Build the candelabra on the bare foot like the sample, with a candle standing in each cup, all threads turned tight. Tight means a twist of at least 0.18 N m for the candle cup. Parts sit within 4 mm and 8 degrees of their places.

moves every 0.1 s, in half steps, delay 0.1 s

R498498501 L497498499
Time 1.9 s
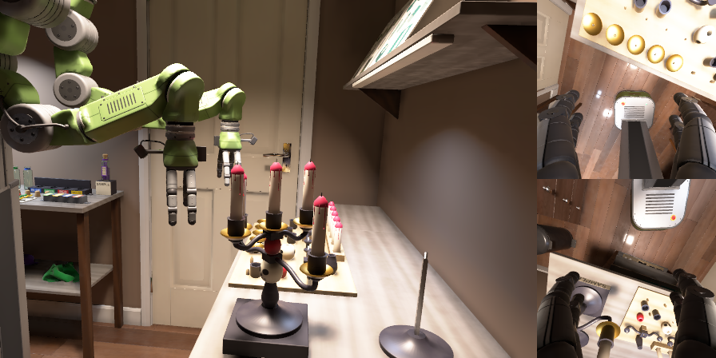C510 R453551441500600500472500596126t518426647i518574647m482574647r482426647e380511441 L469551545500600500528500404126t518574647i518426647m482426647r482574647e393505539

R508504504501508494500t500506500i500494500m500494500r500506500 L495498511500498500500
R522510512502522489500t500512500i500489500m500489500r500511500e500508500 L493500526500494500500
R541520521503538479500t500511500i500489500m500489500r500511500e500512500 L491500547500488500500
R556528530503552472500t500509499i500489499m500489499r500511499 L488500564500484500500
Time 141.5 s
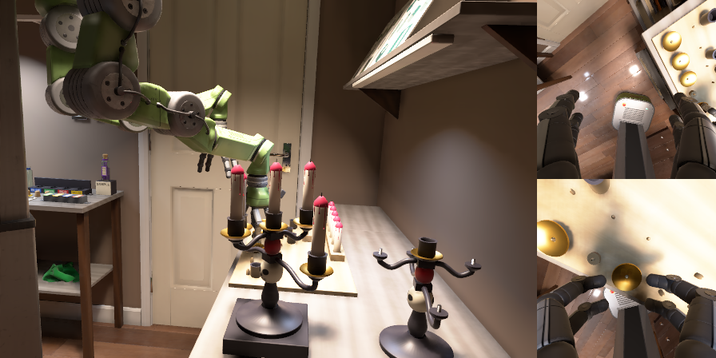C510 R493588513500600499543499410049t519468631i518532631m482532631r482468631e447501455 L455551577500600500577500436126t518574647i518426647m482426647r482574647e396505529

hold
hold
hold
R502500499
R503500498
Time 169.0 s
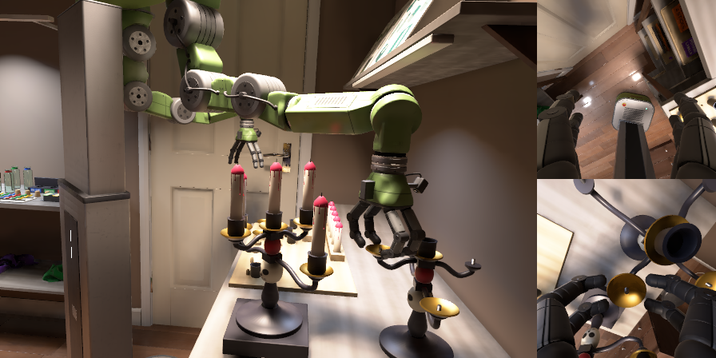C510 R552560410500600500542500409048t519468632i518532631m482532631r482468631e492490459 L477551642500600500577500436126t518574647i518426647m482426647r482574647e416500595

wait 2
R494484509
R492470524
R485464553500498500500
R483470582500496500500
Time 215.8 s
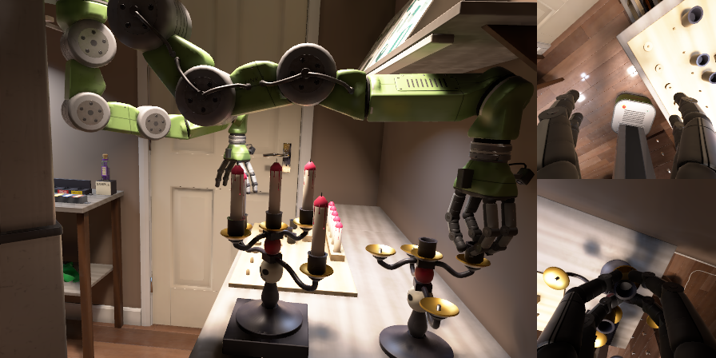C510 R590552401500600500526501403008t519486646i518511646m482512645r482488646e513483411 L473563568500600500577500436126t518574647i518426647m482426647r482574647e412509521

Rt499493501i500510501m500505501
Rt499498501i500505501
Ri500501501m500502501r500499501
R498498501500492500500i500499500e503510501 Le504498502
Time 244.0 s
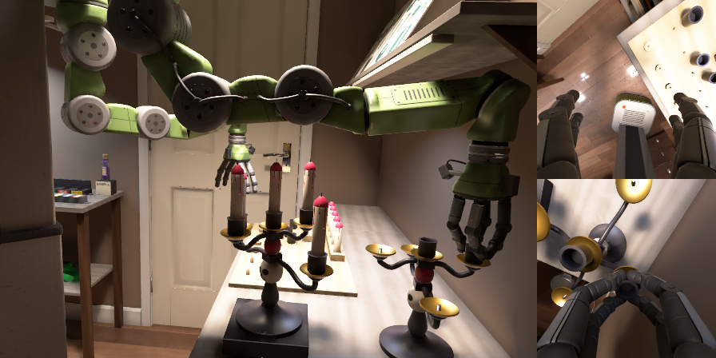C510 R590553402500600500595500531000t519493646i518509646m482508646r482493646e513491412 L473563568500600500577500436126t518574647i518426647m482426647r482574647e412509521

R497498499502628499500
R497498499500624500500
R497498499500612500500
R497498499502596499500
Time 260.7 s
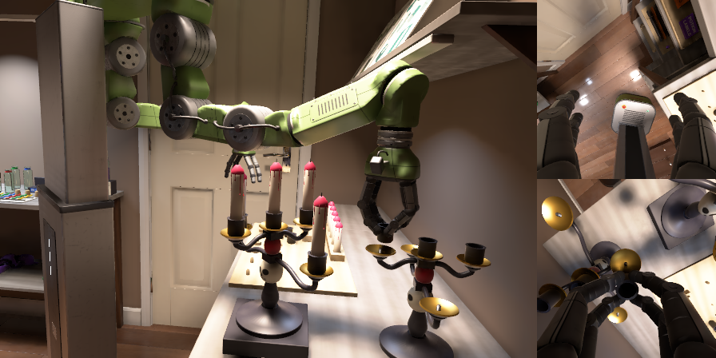C510 R555549415500600500418500557004t518491645i518511646m482511645r482491646e489507450 L475563619500600500577500436126t518574647i518426647m482426647r482574647e415506571

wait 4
R492498491 Le501490502
R485498481
R483498475
R483500478501500502500
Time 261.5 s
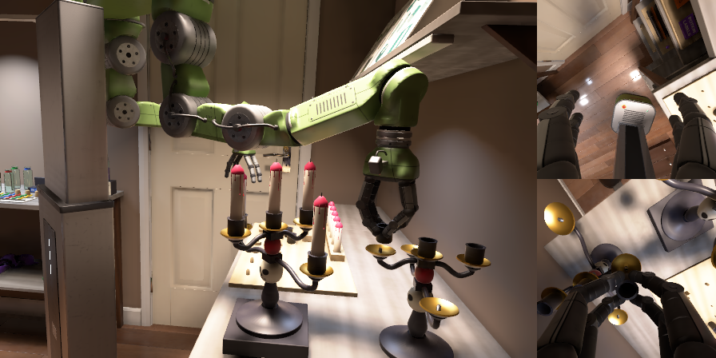C510 R554549413500600500418500557004t518491645i518511646m482511645r482491646e488507449 L476563619500600500577500436126t518574647i518426647m482426647r482574647e415505571

R487498485
R492498491
R495502496
R496506498
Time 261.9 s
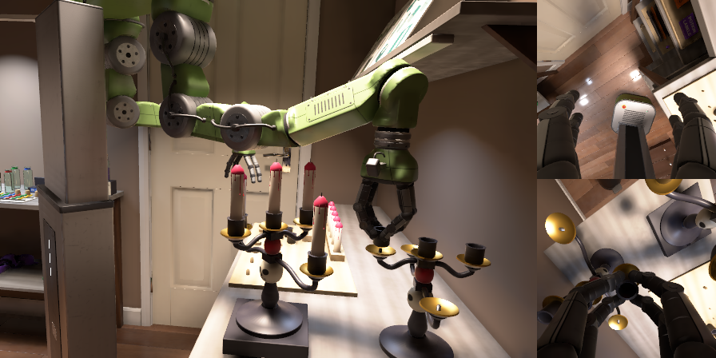C510 R552549410500600501418499557004t518491645i518511646m482511645r482491646e488507447 L475563619500600500577500436126t518574647i518426647m482426647r482574647e415505571

R497510499t500503499i501495498m501495498
R497510499
R497506499
hold
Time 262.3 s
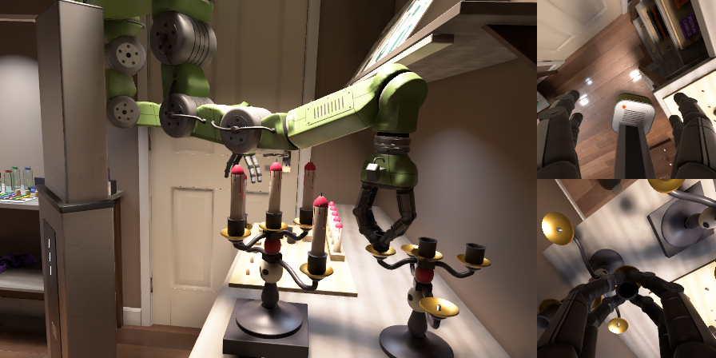C510 R552552410500600500418499557003t518491646i518510646m482511645r482491646e488508447 L475563619500600500577500436126t518574647i518426647m482426647r482574647e415505571

hold
R496498501500546500500
R496498501500594500500
R494498499500618500500
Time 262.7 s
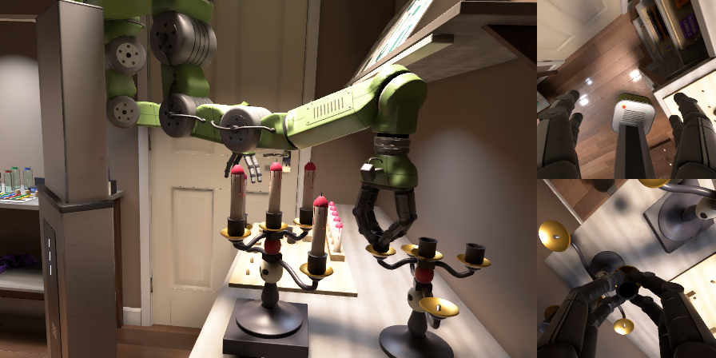C510 R552552410500600500431499573003t518491646i518510646m482511645r482491646e488508448 L475563619500600500577500436126t518574647i518426647m482426647r482574647e415505571

R494498499502620499500
R494498499502620499500
R496498501500620500500
R496498501500620500500
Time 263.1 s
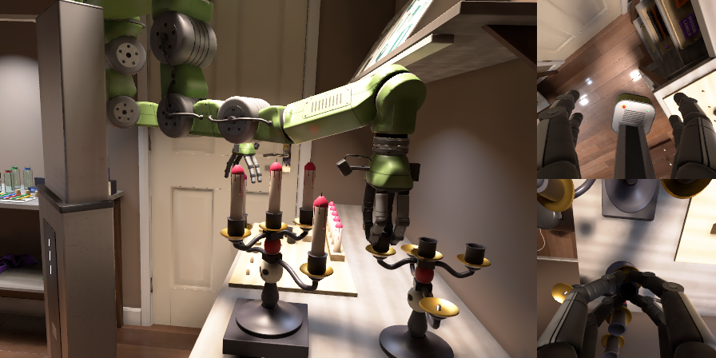C510 R552552410500600501509499600003t518491646i518510646m482511645r482492646e486503448 L475563619500600500577500436126t518574647i518426647m482426647r482574647e415505571

R496498501500620500500
R496498501500618500500e497486502
R496498501500620500500
R496500501502620499500
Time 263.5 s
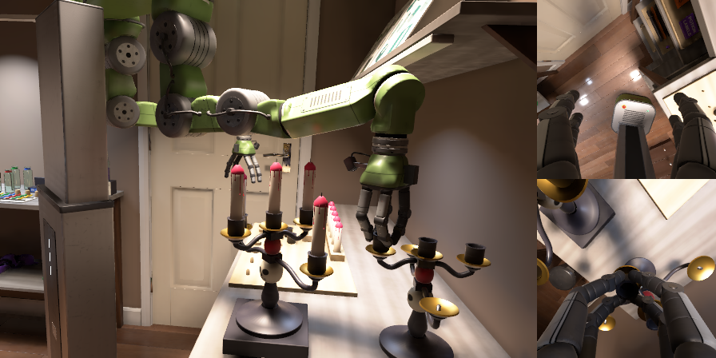C510 R551552410500600500573500568003t518491646i518510646m482511645r482492646e485499449 L475563619500600500577500436126t518574647i518426647m482426647r482574647e415505571

R496498501502620499500e498490501
R496498501500618500500m501494498r501503499e501498502
R498500501500620500500e501502502
R498498501500620500500e501502502
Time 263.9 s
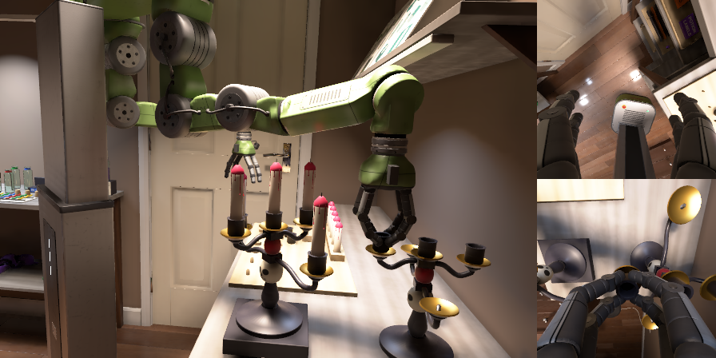C510 R551552410501600500598499480003t518491646i518510646m482511645r482492646e485497449 L475563619500600500577500436126t518574647i518426647m482426647r482574647e415505571

R496498501502620499500e500502500
R497500499502620499500e500502500
R497500499500620500500e501500502
R498498501500620500500e503500501
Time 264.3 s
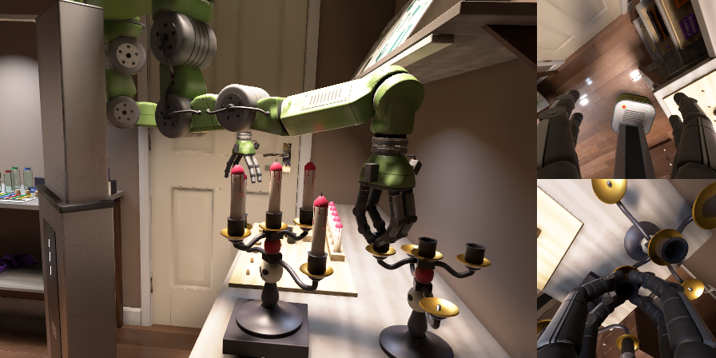C510 R552552410501600500550500413003t519491646i518510646m482510645r482491646e485497449 L475563619500600500577500436126t518574647i518426647m482426647r482574647e415505571

R498498501500620500500e503498501
R497500499500620500500e503500501
R497500499500620500500t500502499i501497499m501497499
R497498499500620500500t500501500i500499500m500499500r500501500e502500499 Le501498502
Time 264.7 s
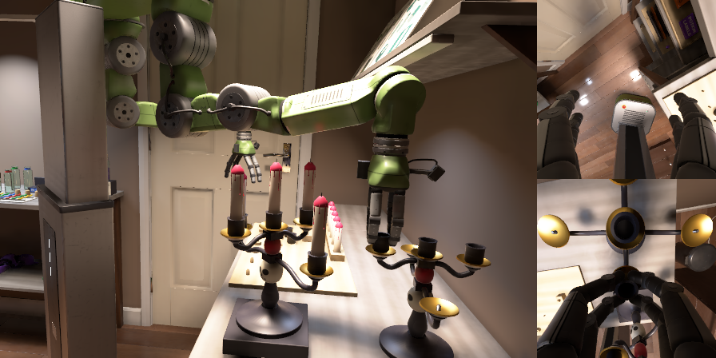C510 R552552410500600500468499405003t519491646i518510645m482510645r482491646e485497449 L475563619500600500577500436126t518574647i518426647m482426647r482574647e415505571

R497500499500612500500t500499500i500501500m500501500r500499500
R497500499499572498500t500499500i500502500m500501500
R497498499499530498500t500498500i500503500m500502500r500498500
Rt500497500i500503500m500503500r500497500
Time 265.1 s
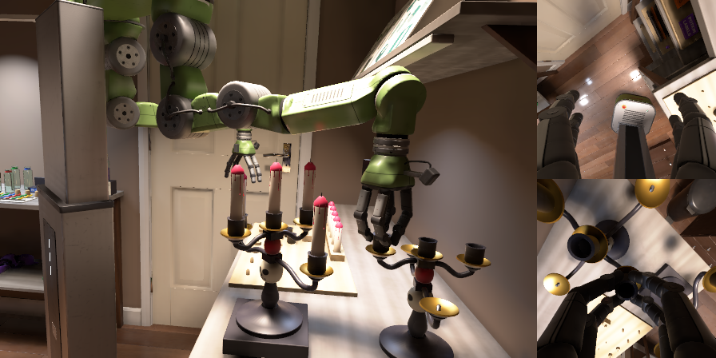C510 R552552410500600500419499441005t519489646i518510646m482511646r482490646e486496449 L475562619500600500577500436126t518574647i518426647m482426647r482574647e415505571

Rt500494500i500507500m500507500r500492500
R498498501500500500500t500492500i500508500m500507500r500490500
R498498501t500495501i500507501m500505501r500490501
Ri500503501m500502501r500496501
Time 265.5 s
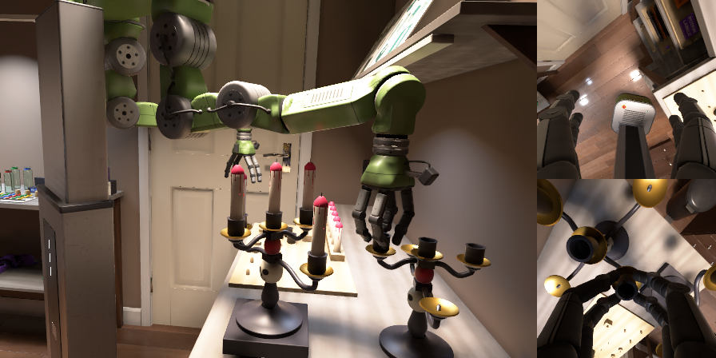C510 R552552410500600499418499443017t519484646i518516646m482517646r482484646e485496449 L475563619500600500577500436126t518574647i518426647m482426647r482574647e415505571

Ri500500501
R497498499500492500500r500502500
R497498499500450500500
R497498499500404500500
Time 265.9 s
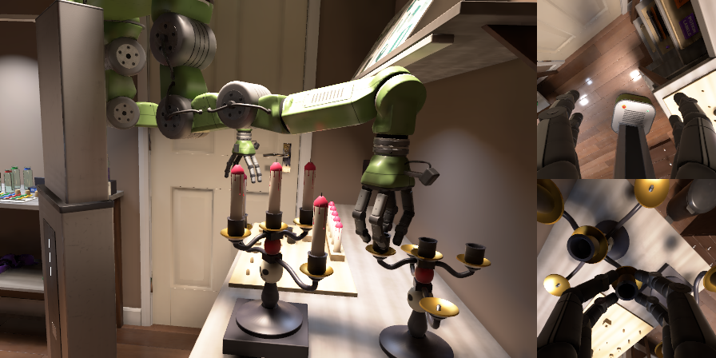C510 R552552410500600499421499439022t519481647i518519647m482519647r482480647e486496449 L475563619500600500577500436126t518574647i518426647m482426647r482574647e415505571

R496498501500378500500
R496498501500374500500
R496496501502372499500
R497498499502372499500
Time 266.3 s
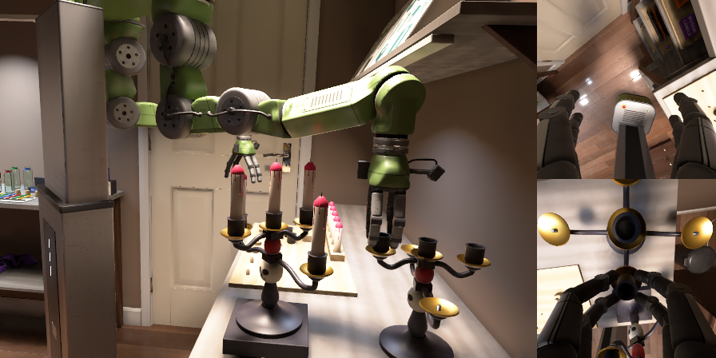C510 R552552410500600499492499400022t519481647i518519647m482519647r482481647e486499449 L475563619500600500577500436126t518574647i518426647m482426647r482574647e415505571

R497498499499374498500
R497498499499374498500
R497498502500372500500
R498498501500374500500
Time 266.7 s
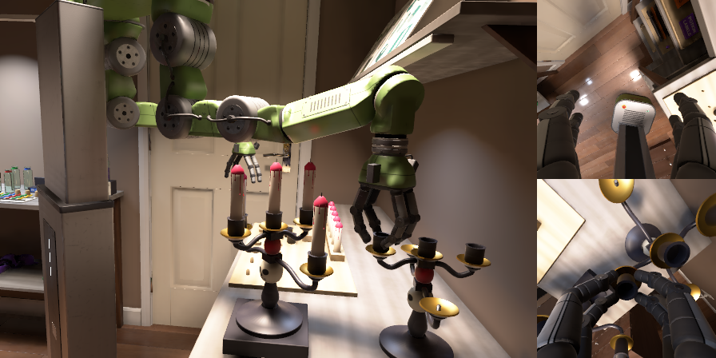C510 R552552410501600500573499432021t519481647i518519647m482519647r482481647e486503449 L475563619500600500577500436126t518574647i518426647m482426647r482574647e415505571

R497498499500374500500
R497496499500374500500
R497496499500372500500
R497498499499372498500
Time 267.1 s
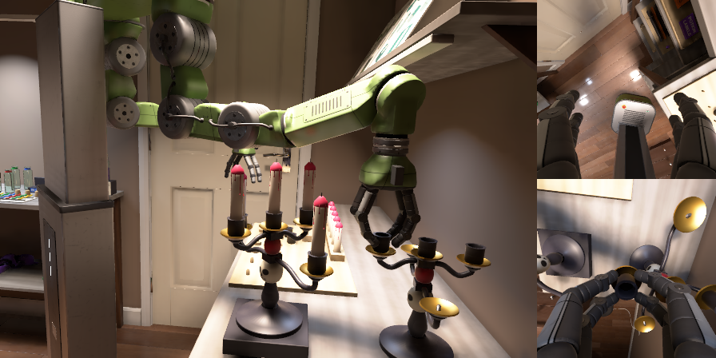C510 R552552410501600501599499515021t519481647i518519647m482519647r482481647e487506448 L475563619500600500577500436126t518574647i518426647m482426647r482574647e415505571

R497498499499374498500
R497498502499374498500
R497498502498372501500
R497498499498372501500e504504499
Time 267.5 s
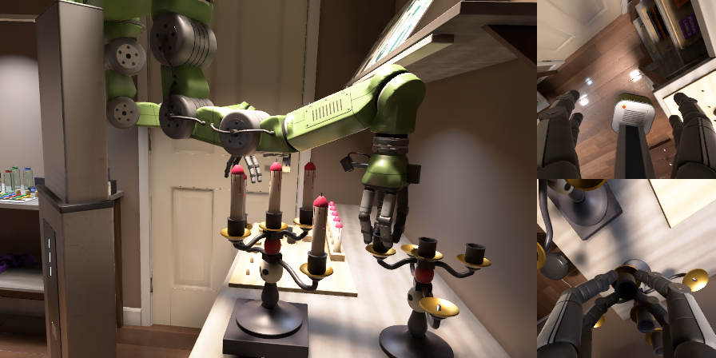C510 R552552410501600501560499580021t519481647i518519647m482519647r482481647e487510447 L475563619500600500577500436126t518574647i518426647m482426647r482574647e415505571

R497496499500374500500
R497498499499374498500e502498499
R496498501499372498500e500500500
R496498501499372498500e501498502
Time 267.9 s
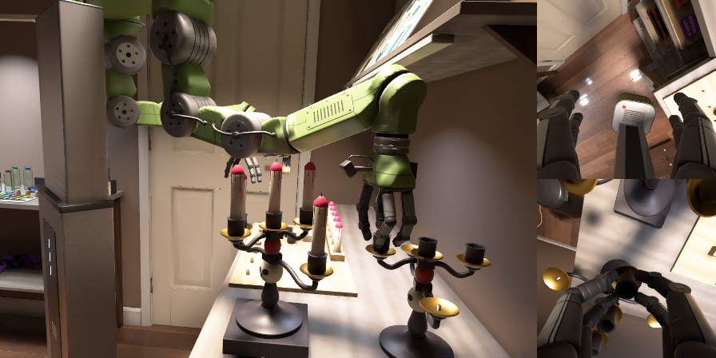C510 R552552410500600501464500593021t519481647i518519647m482519647r482481647e488511447 L475563619500600500577500436126t518574647i518426647m482426647r482574647e415504571

R497498502500372500500
R498498501499374498500t500504500i500497500m500497500r500503500
R497498499499374498500t500506500i500495500m500495500r500505500
R497498499499382498500i500495500r500505500
